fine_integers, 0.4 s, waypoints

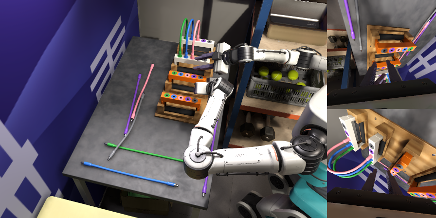R 678 44 176, 78 23 -59, -57 65 -50, 36. L 549 147 167, 61 -29 -74, 58 80 17, 36. Base. Camera -34 850 1120, 49 -41 -77, -64 -77 0
67790,4381,17644,-10160,19598,-2147,3633,54860,14734,16692,8160,22592,-857,3633,0,0,0

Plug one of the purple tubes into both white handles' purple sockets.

64693,6042,17689,-14462,19143,-2563,3633,49738,18700,15771,10100,24249,-213,3632,0,0,0
